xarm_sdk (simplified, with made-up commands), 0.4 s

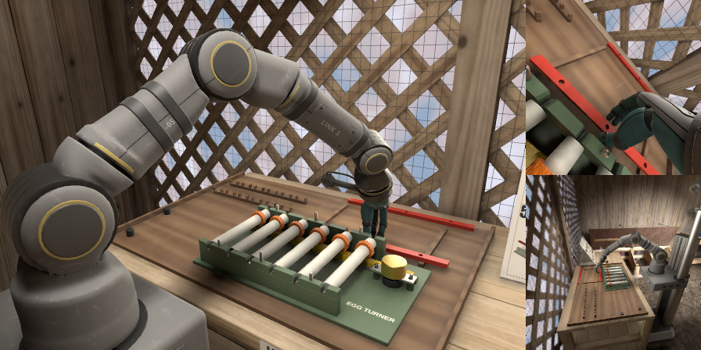R 582 -155 893, -19 -1 -98, 98 3 -19, 23, tips 13 22 105, 18 57 105, 4 57 105. Base. Camera -118 -438 1300, 74 59 -34, 61 -79 -4
arm.set_servo_cartesian([582.0, -155.1, 892.9, -168.9, 0.1, 92.0])
arm.set_gripper_position(240)
arm.move_thumb(13.0, 21.6, 104.6)
arm.move_index(17.8, 56.8, 105.4)
arm.move_middle(3.6, 57.0, 105.1)
base.move(0.0, 0.0, 0.0)

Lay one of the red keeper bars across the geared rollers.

arm.set_servo_cartesian([581.7, -154.8, 887.9, -168.9, 0.1, 92.0])
arm.set_gripper_position(0)
arm.move_thumb(12.5, 27.5, 104.7)
arm.move_index(17.6, 49.9, 105.4)
arm.move_middle(3.6, 48.9, 105.2)
base.move(0.0, 0.1, 0.0)
